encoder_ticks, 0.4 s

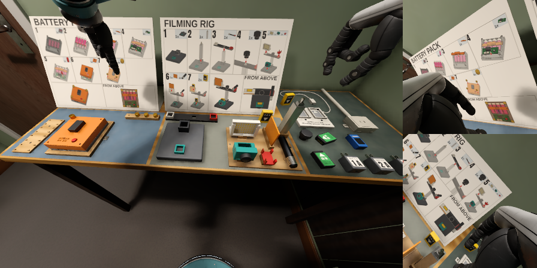R joints 136 75 -69 121 92 -100 46, 478 -332 217, 0 0 -100, 100 0 0, 16, tips 15 25 125, 15 69 126, 6 43 74. L joints 151 22 -115 82 91 -84 83, 664 167 189, 0 0 -100, -87 -49 0, 16, tips 15 -25 125, 16 -68 126, 6 -44 74. Torso joints 97. Base. Head -9 49. Camera 250 -12 341, 65 -10 -75, -16 -99 0
3592,2897,1268,3429,3099,907,2574,16,15,25,125,15,69,126,6,43,74,3767,2299,740,2976,3081,1093,2988,16,15,-25,125,16,-68,126,6,-44,74,97,0,0,2048,1947,2602

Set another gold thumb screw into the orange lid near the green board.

3590,2898,1266,3430,3098,909,2574,17,15,24,125,15,69,126,6,44,74,3712,2314,705,3061,3021,1150,3084,16,15,-25,125,15,-68,125,6,-44,74,98,0,0,2048,1946,2601
